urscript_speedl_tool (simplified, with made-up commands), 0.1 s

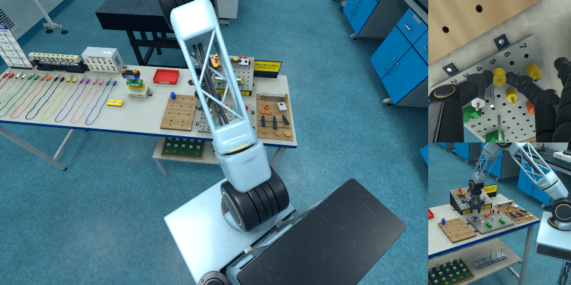R -47 822 766, 3 100 5, 59 -6 81, 16, tips 0 -21 174, 30 94 176, 0 18 177, -30 95 176. Camera 876, 0 85 53, 100 0 0

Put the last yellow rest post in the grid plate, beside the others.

speedl(in_tool([0.002, 0.000, 0.025, 0.00, 0.00, 0.00]), a=5)
rq_move(254)
set_thumb([0.000, 0.000, 0.000])
set_index([0.000, 0.000, 0.000])
set_middle([0.000, 0.000, 0.000])
set_ring([0.000, 0.000, 0.000])
